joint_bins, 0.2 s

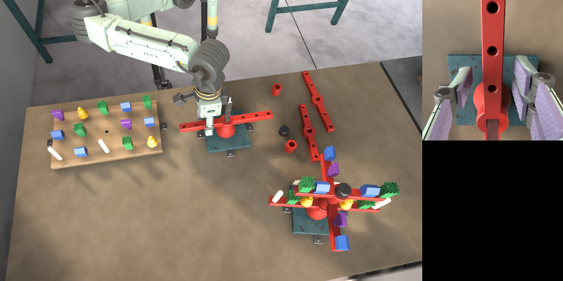R joints 48 105 -78 101 107 -99 -38, 712 38 72, 0 0 -100, -100 -6 0, 44. Torso joints 584. Camera 1126 -23 776, -45 8 -89, 13 99 2

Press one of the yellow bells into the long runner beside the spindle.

128 128 128 128 128 128 128 97 128
